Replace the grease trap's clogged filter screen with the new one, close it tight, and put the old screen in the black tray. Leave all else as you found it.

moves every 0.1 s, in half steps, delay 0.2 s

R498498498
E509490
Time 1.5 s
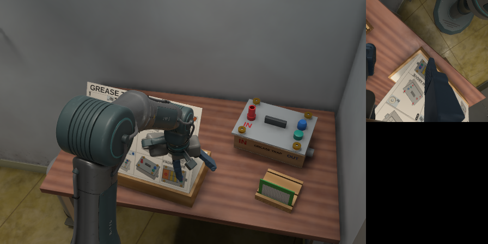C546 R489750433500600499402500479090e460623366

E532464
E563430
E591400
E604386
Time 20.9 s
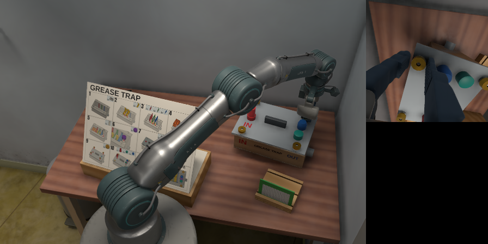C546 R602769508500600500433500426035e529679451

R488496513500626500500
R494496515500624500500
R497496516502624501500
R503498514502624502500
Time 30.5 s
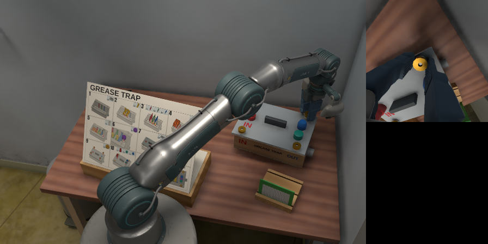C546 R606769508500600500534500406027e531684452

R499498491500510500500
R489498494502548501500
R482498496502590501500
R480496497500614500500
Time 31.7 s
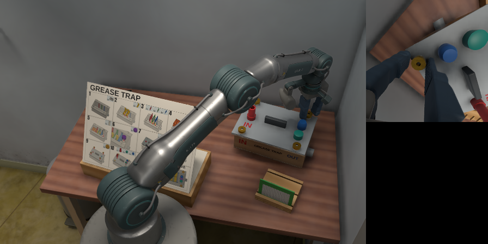C546 R601769511500600500400500496035e528679453

R502498500
hold
R497496494500492500500
R496496491500454498500
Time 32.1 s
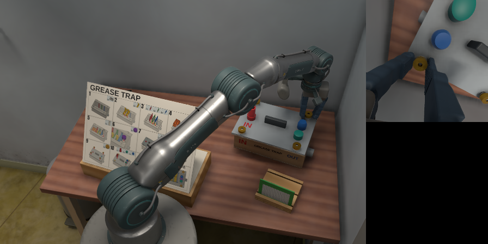C546 R601769512500600500402499518027e529682453

R498496486500410498500
R501496482500384498500
R502496482500380498500
R505496485499380497500
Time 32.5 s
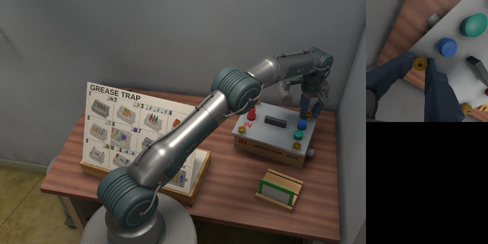C546 R601769510500600500405500468027e529680452

R508496486499380497500
R511496488500380497500
R511496492499380498500
R513496495499380498500
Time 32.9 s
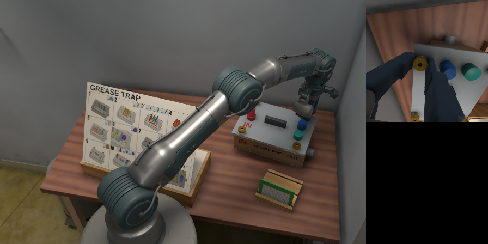C546 R604769508499600500471500404027e530680451

R512496498502388498500
R508496498500428498500
R502496498500470498500
hold
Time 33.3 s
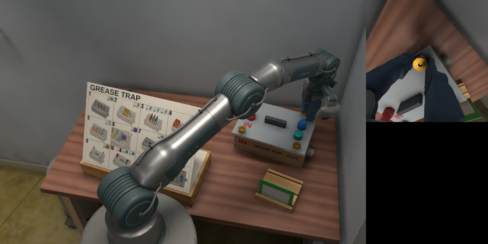C546 R606769508499600500533500406027e531684452

hold
R499496496501500498510
R501494492501500498508
hold
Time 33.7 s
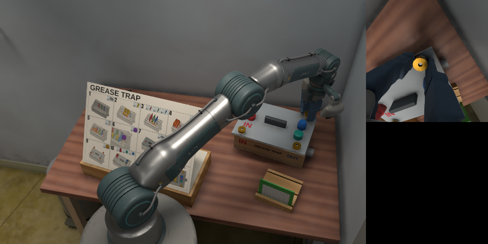C546 R606769508500600500534500406027e531684452

R498496493500510500500
R489498496500548500500
R482498496502590501500
R480496498502614500500
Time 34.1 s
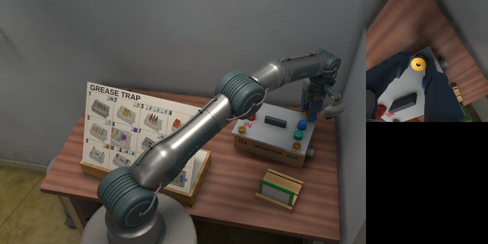C546 R606769507500600500522500403035e531683451

R480496499500618502500
R481498505500618502500
R484498509500620500500
R486496512500620500500
